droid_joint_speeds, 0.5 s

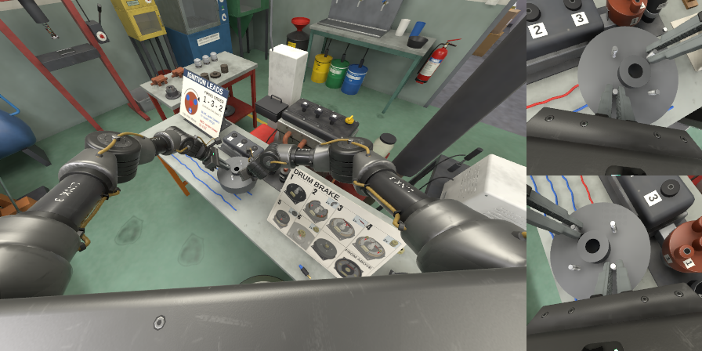R joints 68 3 -102 67 -34 -31 -73, 635 49 110, 49 30 -82, 53 -85 0, 9. L joints 75 16 -120 44 -25 34 -121, 678 146 109, 10 -57 -82, -98 -19 0, 9. Torso joints 898. Base. Camera 128 -3 784, 58 -3 -81, -5 -100 0

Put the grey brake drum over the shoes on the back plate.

[0.03, 0.02, 0.03, 0.07, -0.06, -0.03, 0.04, 1.00, 0.04, 0.04, 0.02, 0.10, -0.02, -0.05, 0.02, 1.00, 0.000, 0.000, 0.000, 0.000]
